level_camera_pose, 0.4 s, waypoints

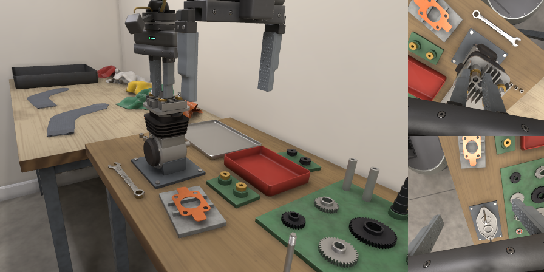R 36 73 356, 0 100 0, 84 0 55, 110. L -83 139 595, 0 100 0, -80 0 60, 21. Base. Camera 339, 1 37 93, 100 -3 0
R509518339500600500584500555110 L479535399500600500420500560021 B500500500

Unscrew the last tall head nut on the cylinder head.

L479535399500600500420500559000
